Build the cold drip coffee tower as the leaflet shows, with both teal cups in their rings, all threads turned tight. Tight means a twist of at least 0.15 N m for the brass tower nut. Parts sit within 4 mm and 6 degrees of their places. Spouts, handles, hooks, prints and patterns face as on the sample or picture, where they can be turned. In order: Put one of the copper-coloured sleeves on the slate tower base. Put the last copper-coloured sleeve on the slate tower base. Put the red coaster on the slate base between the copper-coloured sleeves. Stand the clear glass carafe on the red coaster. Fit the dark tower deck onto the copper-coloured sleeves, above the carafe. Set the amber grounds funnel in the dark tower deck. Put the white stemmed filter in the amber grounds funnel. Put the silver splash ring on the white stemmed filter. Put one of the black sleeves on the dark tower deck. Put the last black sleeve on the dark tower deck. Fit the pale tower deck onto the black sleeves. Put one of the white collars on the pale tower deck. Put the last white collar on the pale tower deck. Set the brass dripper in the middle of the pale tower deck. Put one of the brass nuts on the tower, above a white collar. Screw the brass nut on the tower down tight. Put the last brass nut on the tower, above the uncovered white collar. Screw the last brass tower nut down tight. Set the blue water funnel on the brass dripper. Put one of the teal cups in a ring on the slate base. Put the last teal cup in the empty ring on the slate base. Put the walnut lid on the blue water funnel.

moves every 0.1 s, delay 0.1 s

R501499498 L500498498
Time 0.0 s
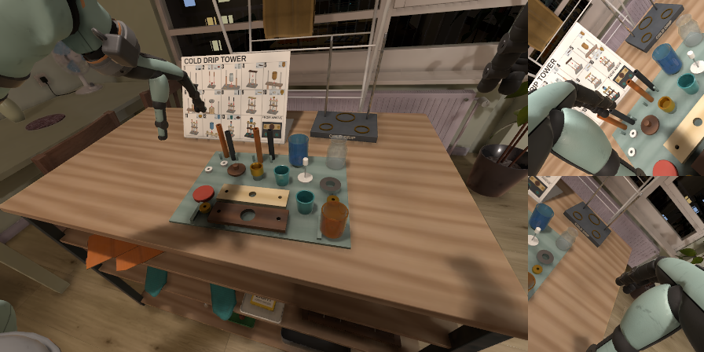C541 R540521287500600500541500591081t513490603i518589604m503590605e594492228 L461540339500600500459500409080t513510603i518411604m503410605e389531297 E525528

E493502
E473506
E445511
R500498499 E413518
E385524
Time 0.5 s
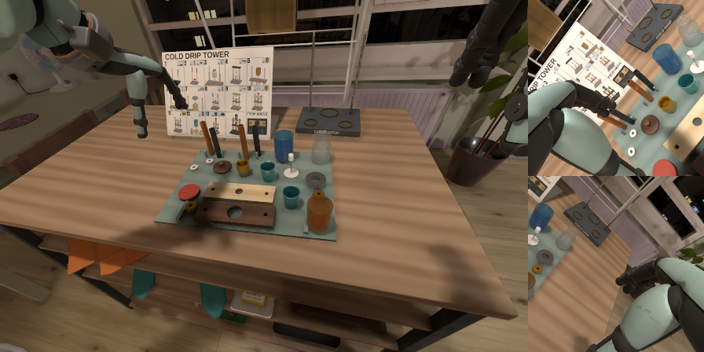C543 R535520291500600500532500595081t513490603i518589604m503590605e594492237 L451540335500600500468500405080t513510603i518411604m503410605e383530286 E519529

E363529
E348531
E342533
E344532
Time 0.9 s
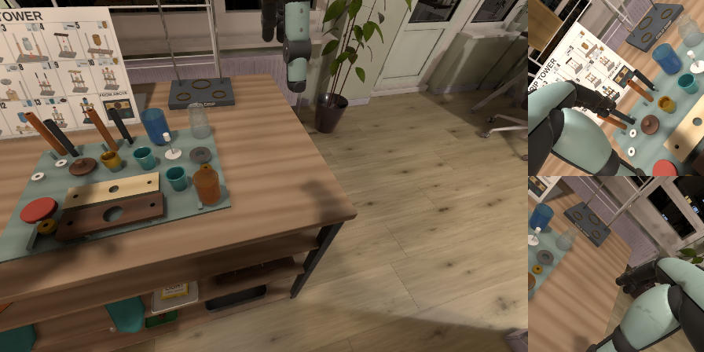C550 R499518302500600500479500598081t513490603i518589604m503590605e577489285 L405538297500600500521500402080t513510603i518411604m503410605e371528220 E487535

E356530
E375526
R502499500 E402521
E434514
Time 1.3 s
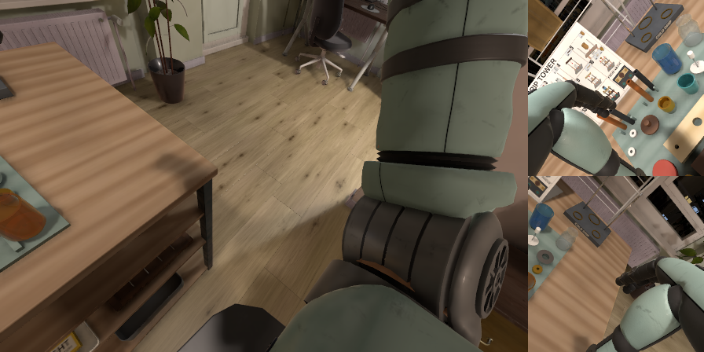C552 R457518289500600500425500566081t513490603i518589604m503590605e529489322 L384537229500600500575500434080t513510603i518411604m503410605e403527147 E450543

hold
hold
hold
hold
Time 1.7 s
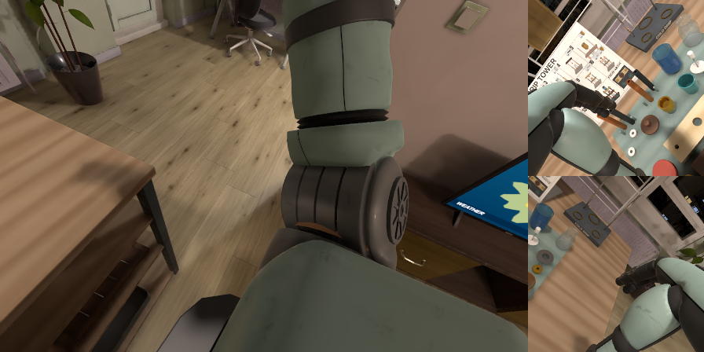C551 R445518278500600500412500548081t513490603i518589604m503590605e508489327 L388537203500600500588500452080t513510603i518411604m503410605e425527128 E437546

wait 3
R502498500
R502494500e501496499 L502494500e499496501
R503489500500500501500e504490498 L502488500500500501500e501491501
R504485499e505485497 L503483500e501486500
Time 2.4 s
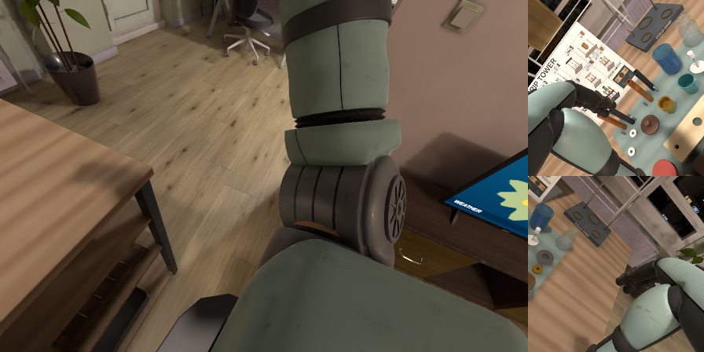C551 R445518278500600500412500547081t513490603i518589604m503590605e508488327 L388537203500600500588500453080t513510603i518411604m503410605e426527128 E437546

R504482499e505481497 L504481500e502482500
R503478500e506478496 L503478500e501479501
R502475501e506477495 L502475500e500479502
R501475501e505478495 L501474500e500480503
